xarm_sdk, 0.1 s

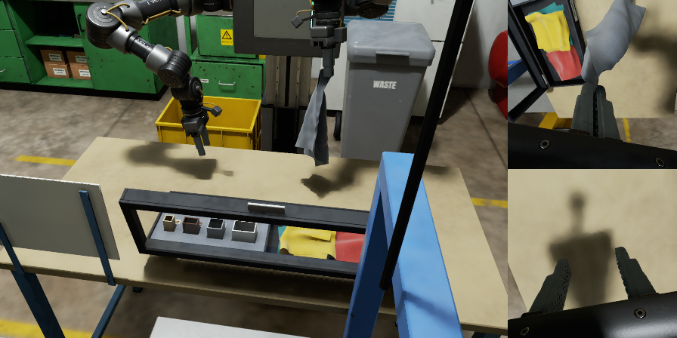R 376 -239 107, 3 19 -98, 100 -2 3, 52. L 424 134 411, 24 11 -96, -87 46 -17, 2. Base. Camera 1513 84 884, -80 -11 -60, -14 99 0
right.set_servo_cartesian([376.4, -239.3, 106.7, 178.3, -11.3, 89.0])
right.set_gripper_position(400)
left.set_servo_cartesian([423.7, 134.4, 410.9, -170.1, 11.8, -116.0])
left.set_gripper_position(13)
base.move(0.0, 0.0, 0.0)

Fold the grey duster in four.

right.set_servo_cartesian([377.6, -231.9, 110.4, 178.8, -14.2, 88.9])
left.set_servo_cartesian([424.8, 134.7, 410.8, -170.2, 11.8, -123.0])
left.set_gripper_position(3)
